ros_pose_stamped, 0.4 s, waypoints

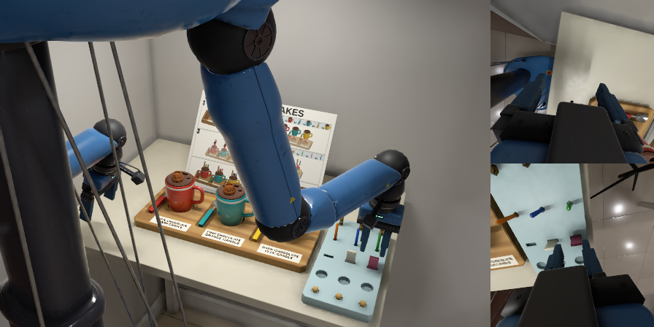R 499 -340 85, 0 1 -100, 21 -98 -1, 35. L 217 293 102, -7 27 -96, 97 24 0, 94. Base. Camera -432 -582 843, 72 47 -51, 56 -83 3
right_pose: {position: {x: 0.4993, y: -0.3396, z: 0.0845}, orientation: {x: -0.994, y: -0.107, z: 0.001, w: 0.005}}
right_gripper: {position: 0.0351}
left_pose: {position: {x: 0.2166, y: 0.2930, z: 0.1020}, orientation: {x: -0.608, y: -0.781, z: -0.087, w: 0.112}}
left_gripper: {position: 0.0936}
base: {forward: 0.0000, left: 0.0000, turn_left: 0.000}

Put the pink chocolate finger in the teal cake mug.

right_pose: {position: {x: 0.4985, y: -0.3476, z: 0.0818}, orientation: {x: -0.994, y: -0.107, z: 0.000, w: 0.002}}
left_pose: {position: {x: 0.2165, y: 0.2935, z: 0.1019}, orientation: {x: -0.608, y: -0.781, z: -0.087, w: 0.112}}
